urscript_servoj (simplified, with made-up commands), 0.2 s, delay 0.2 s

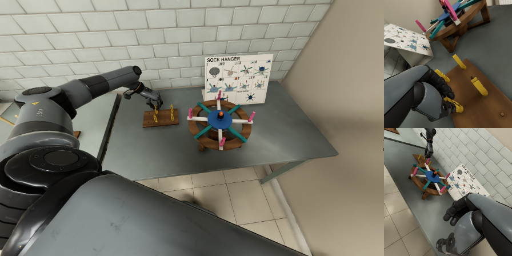R joints 56 130 -56 116 149 -61 -56, 421 -419 1152, 1 0 -100, 62 79 0, 38, tips 17 20 124, 26 74 124, 6 74 124, -13 40 67. L joints 42 72 -53 70 121 -59 -73, 574 432 869, -1 2 -100, -46 89 2, 6, tips 16 -36 124, 24 -58 125, 6 -59 124, -13 -40 62. Torso joints 699. Base. Camera 118 25 1444, 55 20 -81, 35 -94 0
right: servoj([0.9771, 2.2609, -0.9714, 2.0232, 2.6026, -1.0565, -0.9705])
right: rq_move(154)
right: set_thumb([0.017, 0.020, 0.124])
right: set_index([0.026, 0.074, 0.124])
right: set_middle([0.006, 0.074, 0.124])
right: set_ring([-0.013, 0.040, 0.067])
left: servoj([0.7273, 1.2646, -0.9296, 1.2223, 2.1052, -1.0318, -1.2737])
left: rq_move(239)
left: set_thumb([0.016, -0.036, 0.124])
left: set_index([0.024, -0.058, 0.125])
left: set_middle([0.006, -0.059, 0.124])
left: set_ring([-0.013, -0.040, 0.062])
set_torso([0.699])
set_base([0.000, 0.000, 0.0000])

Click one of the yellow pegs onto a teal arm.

right: set_thumb([0.017, 0.019, 0.124])
right: set_middle([0.006, 0.075, 0.124])
left: servoj([0.7326, 1.3000, -0.9174, 1.2638, 2.1076, -1.0437, -1.2450])
left: rq_move(255)
left: set_thumb([0.019, -0.061, 0.113])
left: set_index([0.023, -0.043, 0.119])
left: set_middle([0.006, -0.046, 0.118])
left: set_ring([-0.013, -0.041, 0.058])
set_base([0.000, 0.000, -0.0003])
